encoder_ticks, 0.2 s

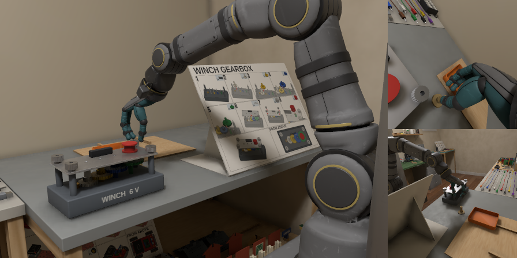R joints -6 12 -1 98 5 32 -9, 556 60 99, 3 -2 -100, 98 18 3, 22, tips 13 22 105, 20 57 105, 5 56 105. Torso joints 386. Base. Camera -160 508 290, 73 -65 -20, -67 -75 -1
1985,2181,2038,3162,2101,2412,1942,22,13,22,105,20,57,105,5,56,105,386,0,0,2048

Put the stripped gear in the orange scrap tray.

2076,2275,2080,3105,2219,2409,1758,22,13,21,105,20,57,105,5,57,105,386,0,0,2048
